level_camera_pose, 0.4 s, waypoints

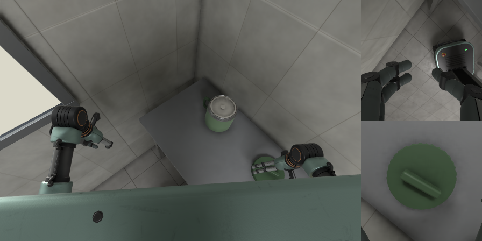R 426 820 178, 0 100 0, -100 0 -6, 126, tips 0 -97 130, 12 96 134, -12 97 134. L -323 689 246, 0 100 0, 97 0 -23, 31, tips 0 25 145, 12 -24 146, -12 -23 146. Base. Camera 1658, 0 89 46, 100 0 0
R606705295500600500400500494126t500500500i500500500m500500500 L419672312500600500597500477031t500500500i500500500m500500500 B500500500

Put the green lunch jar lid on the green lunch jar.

R606706295500600500400500494126t500498497i500503496m500503497
